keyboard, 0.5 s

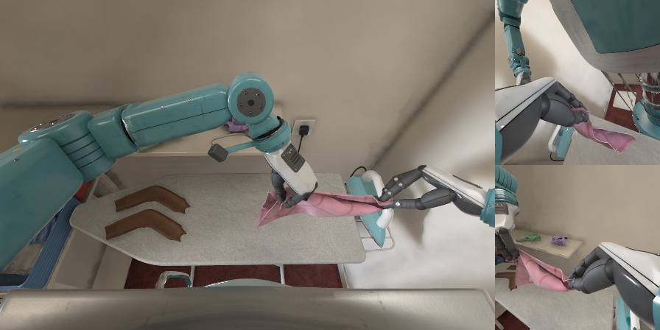R 287 406 206, -68 73 1, -11 -11 99, 0, tips 13 38 125, 21 47 125, 9 51 126. L 81 406 204, 0 100 0, -81 0 58, 0, tips 18 -39 125, 22 -52 126, 4 -43 124. Base. Head 0 54. Camera 1698, 0 81 58, 100 0 0

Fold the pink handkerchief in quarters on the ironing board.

R> a3 i3 q4 l1 L> d3 r1 e4
